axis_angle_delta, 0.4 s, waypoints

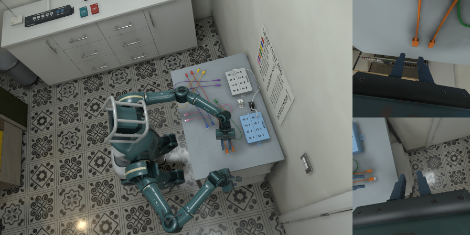R 519 -358 166, 43 1 -90, -1 -100 -1, 26. L 539 -140 58, -12 -64 -76, 98 -19 1, 29. Base. Camera 402 -608 1699, -7 41 -91, 97 -19 -16

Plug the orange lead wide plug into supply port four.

right position: 0.0 0.0 0.0
left position: 0.4 -0.1 -4.3; rotation: -0.02 0.11 0.99 7.5
